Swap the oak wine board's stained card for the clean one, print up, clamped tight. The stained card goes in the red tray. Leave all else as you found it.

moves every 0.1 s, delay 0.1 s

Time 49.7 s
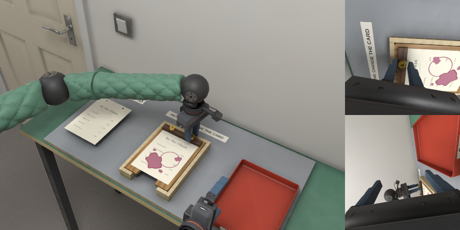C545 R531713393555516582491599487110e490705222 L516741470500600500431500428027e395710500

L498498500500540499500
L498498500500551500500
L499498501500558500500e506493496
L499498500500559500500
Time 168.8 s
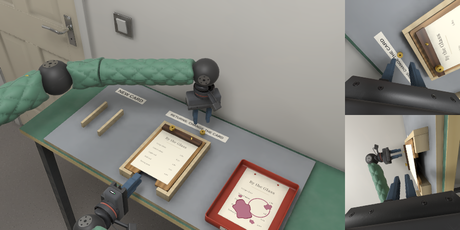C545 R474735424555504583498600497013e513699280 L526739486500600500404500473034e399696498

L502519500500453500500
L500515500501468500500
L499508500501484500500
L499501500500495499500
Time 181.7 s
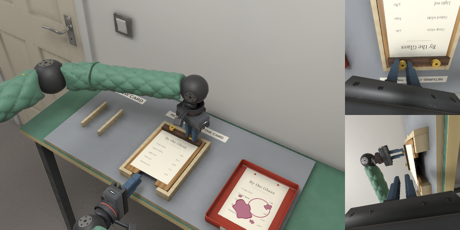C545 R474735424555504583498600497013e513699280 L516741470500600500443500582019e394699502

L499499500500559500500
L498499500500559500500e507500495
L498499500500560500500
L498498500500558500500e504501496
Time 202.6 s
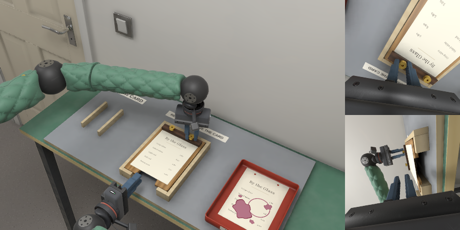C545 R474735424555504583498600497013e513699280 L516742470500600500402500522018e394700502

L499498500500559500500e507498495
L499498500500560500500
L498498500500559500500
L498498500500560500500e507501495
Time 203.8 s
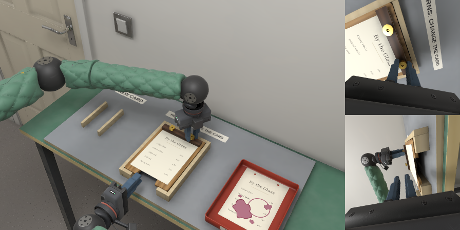C545 R474735424555504583498600497013e513699280 L516742470500600500596500529018e394696503

L499498500500559500500
L498498500500560500500
L498498500500560500500e507503495
L498498500500559500500
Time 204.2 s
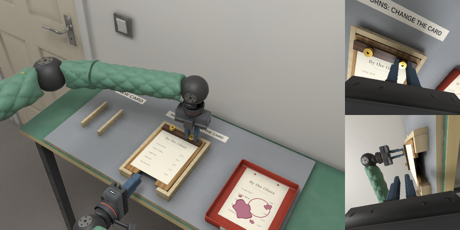C545 R474735424555504583498600497013e513700280 L516742470500600500586500450018e394697503

L498498500500559500500e506501496
L498498500500552500500
L498498500500542500500
L498498500500526500500
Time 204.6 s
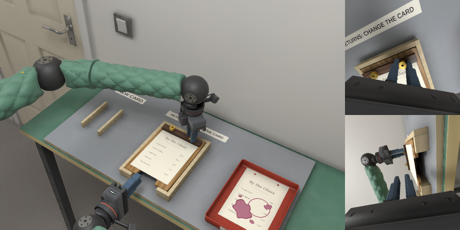C545 R474735424555504583498600497013e513699280 L516742470500600500526500403019e394696503

hold
hold
hold
R499498500500500500527 L499498501500501500521
hold
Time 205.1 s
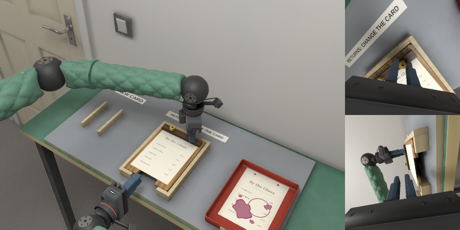C545 R474735424555504583498600497013e513699280 L516742470500600500504500400019e394696503

hold
hold
hold
hold
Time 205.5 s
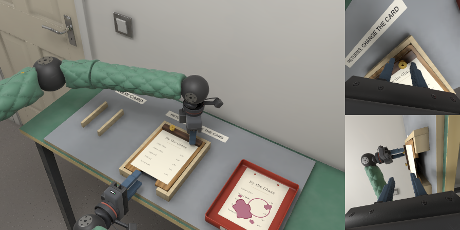C545 R474735424555504583498600497040e513699279 L516742470499600500503500400040e394696502

L498497499
R498499500 L498495499
L498487500e506495495
L499478500e507490494
L499469500e506487494
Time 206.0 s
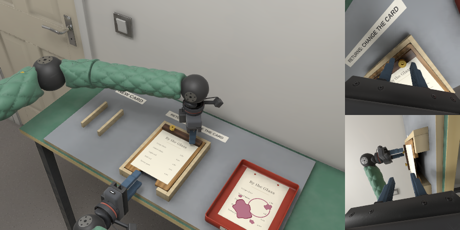C545 R474735424555504583498600497040e513700279 L516741470499600500503500400040e394695502

L498466500
L498469500
L498476500
L499485500
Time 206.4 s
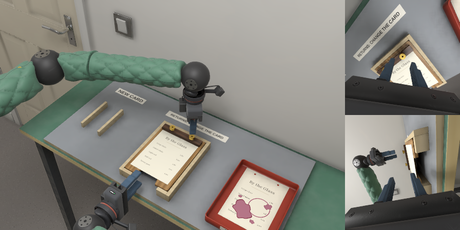C545 R474735424555504583498600497040e513700279 L516728470500600500503500400040e394689502

hold
hold
hold
hold
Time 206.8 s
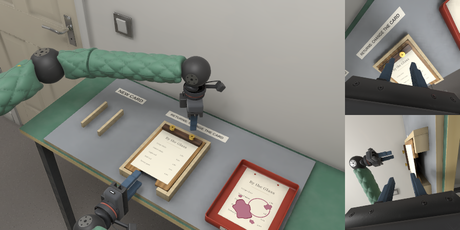C545 R474735424555504583498600497040e513700279 L516724470499600500503500400040e395687501

hold
hold
hold
hold
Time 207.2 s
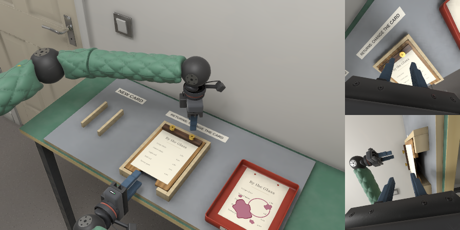C545 R474735424555504583498600497040e513700279 L516724470499600500503500400040e395687501

hold
hold
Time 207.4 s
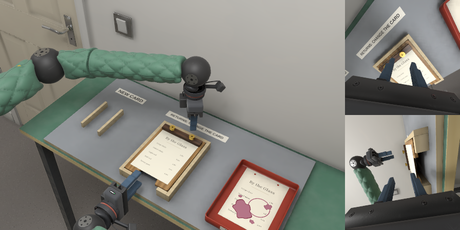C545 R474735424555504583498600497040e513700279 L516724470499600500503500400040e395687501

L498498500
done
